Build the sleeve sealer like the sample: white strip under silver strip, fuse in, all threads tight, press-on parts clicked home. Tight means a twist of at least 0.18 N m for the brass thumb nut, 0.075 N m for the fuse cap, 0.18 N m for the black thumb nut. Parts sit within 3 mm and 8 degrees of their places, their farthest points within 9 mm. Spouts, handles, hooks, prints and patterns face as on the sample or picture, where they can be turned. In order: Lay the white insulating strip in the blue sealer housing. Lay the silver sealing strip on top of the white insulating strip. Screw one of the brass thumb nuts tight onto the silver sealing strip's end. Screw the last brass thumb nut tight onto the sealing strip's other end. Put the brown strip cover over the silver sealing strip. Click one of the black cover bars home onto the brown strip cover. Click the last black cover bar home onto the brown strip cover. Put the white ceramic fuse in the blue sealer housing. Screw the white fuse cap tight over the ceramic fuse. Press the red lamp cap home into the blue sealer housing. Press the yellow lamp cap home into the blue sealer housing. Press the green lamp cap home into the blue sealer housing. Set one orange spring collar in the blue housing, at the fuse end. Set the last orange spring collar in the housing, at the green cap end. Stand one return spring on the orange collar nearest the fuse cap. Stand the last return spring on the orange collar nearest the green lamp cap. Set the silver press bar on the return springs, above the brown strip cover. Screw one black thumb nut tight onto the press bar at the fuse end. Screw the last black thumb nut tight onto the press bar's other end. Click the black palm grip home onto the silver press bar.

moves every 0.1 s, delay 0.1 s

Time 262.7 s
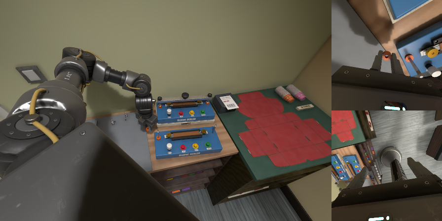C549 R605560245500600500523500403110e620486183 L474669363500600500581500442024e422570363 E540549

hold
hold
hold
hold
hold
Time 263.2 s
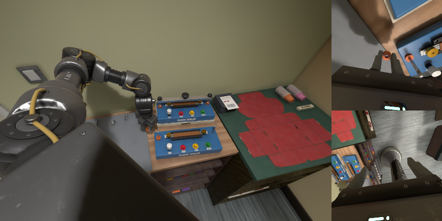C549 R605560245500600500523500403110e620486183 L474669363500600500581500442024e422570364 E540549

hold
hold
L508485499
L516470499500501500500
L524458499500502500500
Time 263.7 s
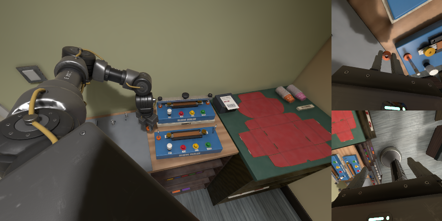C549 R605560245500600500523500403110e620486183 L477663363500600500581500441024e423567365 E540549

L531457499500502500500e527473511
L542466498500503500500e543470513
L551479498500504501500e554476512
L557490498499504501500e561481509
L558496499500504500500e562488505
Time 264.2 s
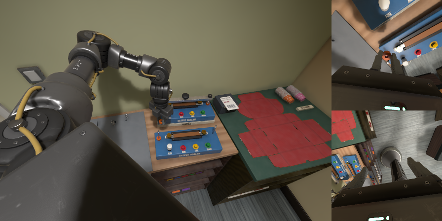C549 R605560245500600500523500403110e620486184 L501649362499600499577500436024e444556370 E540549

L559497499500504499500e560493501
L559496498500504499500
L558497498500503500500
L559498497501504500500
L559498498501504500500
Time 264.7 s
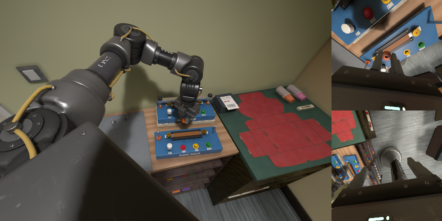C549 R605560245500600500523500403110e620486183 L528648361499600500573500432024e474554367 E540549

L559497498500504499500
L559497498500504499500
L557497498500504499500
L553500498501504500500
L545504498501503500500
